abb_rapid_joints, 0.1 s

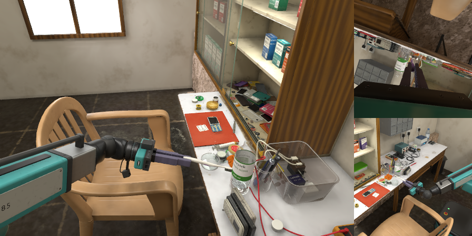R joints -58 69 81 -88 -69 96, 604 419 780, 96 -22 -17, 18 96 -22, 12. Torso joints 520. Camera 485 -172 1349, 12 83 -55, 99 -14 0
MoveAbsJ [-58.2,69.0,80.9,-87.6,-68.7,96.0], vmax, fine, tool0;
g_MoveTo 11.6;
Set_torso [519.6];

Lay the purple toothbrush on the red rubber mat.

MoveAbsJ [-58.3,69.0,83.7,-89.9,-68.5,80.9], vmax, fine, tool0;
g_MoveTo 0.0;
